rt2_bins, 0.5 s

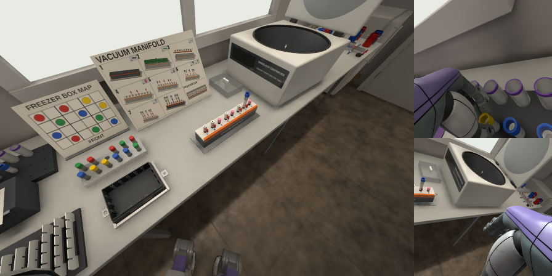R 358 -352 1114, 0 0 -100, 100 0 0, 96, tips 15 -12 123, 21 106 124, 4 106 125, -13 107 122. L 156 770 823, 0 0 -100, -2 -100 0, 14, tips 15 -32 125, 24 -61 126, 6 -61 125, -10 -40 66. Base. Head 12 54. Camera 174 15 1244, 57 12 -81, 21 -98 0

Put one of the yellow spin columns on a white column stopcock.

0 128 128 128 128 128 128 0 128 128 128 128 128 128 128 128 128 128 128 128 128 128 128 128 128 128 255 129 124 126 127 129 127 128 128 127 128 128 126 128 128 128 128 128
